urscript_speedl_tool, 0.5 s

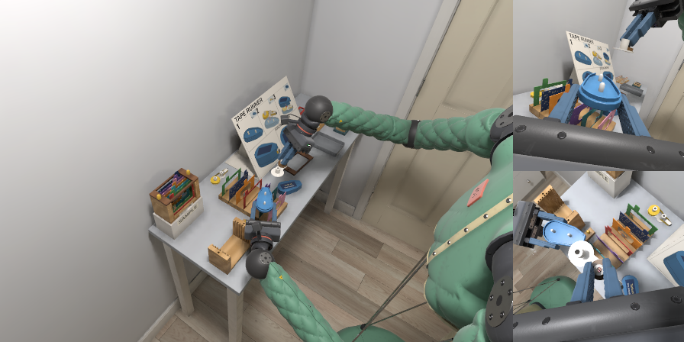R 127 779 823, -46 86 -21, -40 0 92, 14. L 66 875 692, 7 -5 100, 100 0 -7, 56. Camera 1048, 3 71 70, 100 -4 0

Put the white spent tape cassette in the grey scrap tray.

speedl(in_tool([-0.194, 0.133, -0.058, -0.33, -0.01, 0.55]), a=5) # right
rq_move(254) # right
speedl(in_tool([0.000, 0.000, 0.000, 0.00, 0.00, 0.00]), a=5) # left
rq_move(147) # left
